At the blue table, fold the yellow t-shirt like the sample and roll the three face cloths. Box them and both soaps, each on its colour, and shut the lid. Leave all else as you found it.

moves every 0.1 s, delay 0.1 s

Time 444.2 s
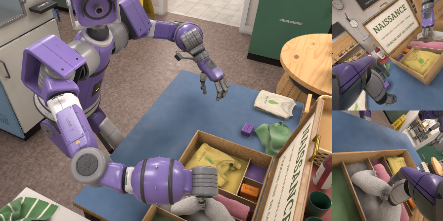C542 R528706375521596483500518598002t522544622i521564627m502558625r487552622e450658370 L541680478510599490428514569051t515486624i521420625m504420625r487419622e509662570

hold
R499499499
hold
R500500499
hold
hold
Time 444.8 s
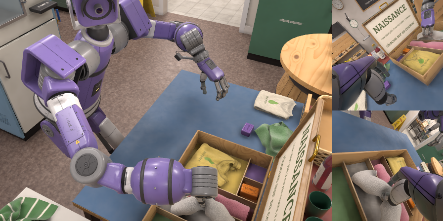C542 R527706374521596483500518598002t522544622i521564627m502558625r487552622e450658370 L541680478510599490428514569051t515486624i521420625m504420625r487419622e509662570

hold
R500503500502501501500
R500506500504502501500
R501509499505503502500
R501510499506503503500
R501510499506504503500
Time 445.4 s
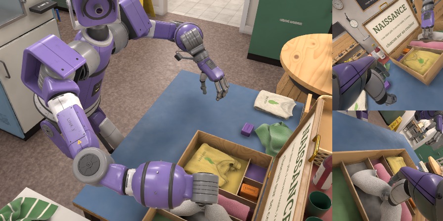C542 R528709374517598489503511599002t522544622i521564627m502558625r487552622e452659372 L541680478510599490428514569051t515486624i521420625m504420625r487419622e509662570

R500509497505506503500
R499509496504508503500
R498508495502509503500
R498507494501509503500e497499497
R497506494501509503500
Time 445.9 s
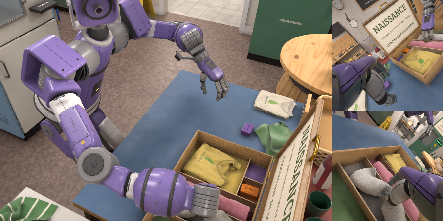C542 R527714372510599493516505599002t521544622i521564627m502558625r487552622e453660373 L541680478510599490428514569051t515486624i521420625m504420625r487419622e509662570

R497505495501509502500
R498505496500509501500
R498505496500508501500
R499504497500506501500
hold
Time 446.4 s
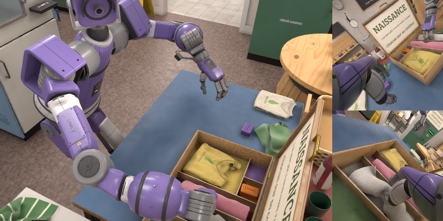C542 R526716370507599493529505595002t521544622i522564627m502558625r487552622e450661371 L541680478510599490428514569051t515486624i521420625m504420625r487419622e509662570

hold
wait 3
R500500499498501501500
R499501499495502502500
R499501499491503503500
R499501500490503503500
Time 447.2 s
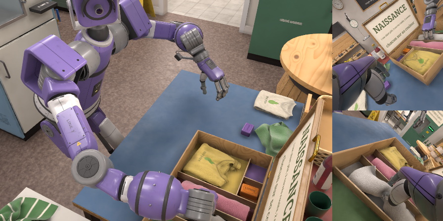C542 R526716370505599488532510594002t520544622i522564627m502558625r487552622e449661370 L541680478510599490428514569051t515486624i521420625m504420625r487419622e509662570

R500500499493502502500t499526486i498473489m502490495r500501500
R500500499498501501500t496507497i499486495m502496498r500505500
Rt494493502i499495498m502501500r500507500
Rt493492502
R500499500501501500500t493490501i498497498m501503499r500506500
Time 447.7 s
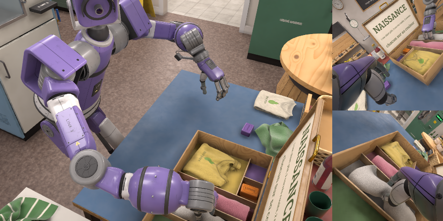C542 R525716369502598480534518592007t520540623i522564627m503559626r487557622e449660370 L541680478510599490428514569051t515486624i521420625m504420625r487419622e509662570

Rt495495500i499497498m501502499r500502500
R500499500t496493499i499502499m500506499r500505500
R500499501t498496499m500505500r500503500
R500498501501501499500t499494499i500507500m500509500r500505500
R500498501502501498500t501498500m500509501r500504500
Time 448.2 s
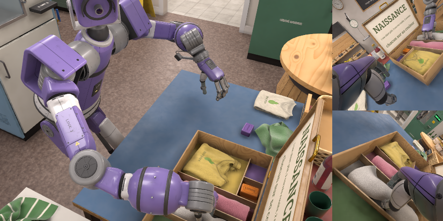C542 R525716369501598481535518592022t513526624i520563625m504562624r487564622e449660370 L541680478510599490428514569051t515486624i521420625m504420625r487419622e509662570

R501497501503500498500t502498500i501505500m500512501r500505500
R501497501503500498500t502498501i500504501m500513502r500505500
R501496502i500504501m499514502r500505500
R501496502502500499500t501497500i500504500m499514501
R501496502502500498500t501496500i500504500m499514501r500504500
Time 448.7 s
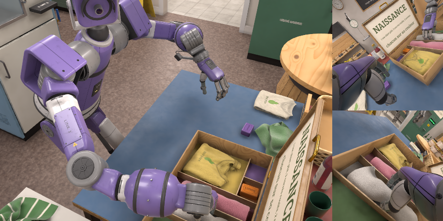C542 R525713369504599485537513592036t515522625i521571626m504574625r487572622e447660369 L541680478510599490428514569051t515486624i521420625m504420625r487419622e509662570

R500496501502501498500t500498500i500502500m500508501r500502500
R499495501501501498500t500496500i500504500m500509501r500504500
R500494501501501498500t500496500
R500492501501502498500t500495500i500505500m500506500r500505500
R499491501t500496500i500504500m500497500
